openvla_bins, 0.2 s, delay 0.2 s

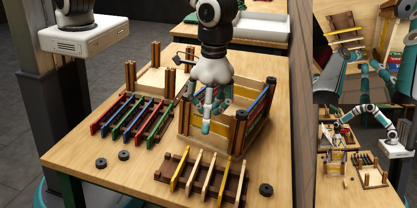R 139 12 718, 3 86 52, 100 -6 4, 20, tips 0 -18 146, 113 -37 129, 11 15 147, -10 15 146, -111 -36 131. Base. Camera 558, 0 -86 -51

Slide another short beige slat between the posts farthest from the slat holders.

129 161 122 129 150 143 33 128 128 128 128 128 128 128 128 128 128 128 128 128 128 128 128 128 128
